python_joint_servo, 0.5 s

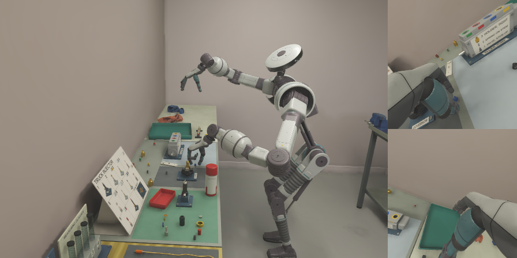R joints 122 53 -70 110 65 -97 63, 744 -250 407, 0 0 -100, 97 -23 0, 119, tips 21 -14 152, 30 130 154, 6 130 155. L joints 54 56 -36 120 34 -74 47, 676 286 34, 2 0 -100, -100 0 -2, 18, tips 22 -32 153, 23 -84 155, 8 -55 93. Torso joints 437. Base. Camera 589 2071 834, 5 -95 -31, -100 -6 2
right.servo_j([2.123, 0.931, -1.225, 1.912, 1.141, -1.686, 1.106])
right.gripper.move(0.119)
right.move_thumb(0.021, -0.014, 0.152)
right.move_index(0.030, 0.130, 0.154)
right.move_middle(0.006, 0.130, 0.155)
left.servo_j([0.947, 0.980, -0.636, 2.096, 0.594, -1.287, 0.826])
left.gripper.move(0.018)
left.move_thumb(0.022, -0.032, 0.153)
left.move_index(0.023, -0.084, 0.155)
left.move_middle(0.008, -0.055, 0.093)
torso.move(0.437)
base.move(0.000, 0.000, 0.000)

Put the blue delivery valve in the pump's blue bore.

left.servo_j([0.937, 0.977, -0.639, 2.090, 0.583, -1.275, 0.827])
left.gripper.move(0.016)
left.move_thumb(0.021, -0.034, 0.153)
left.move_index(0.023, -0.082, 0.155)
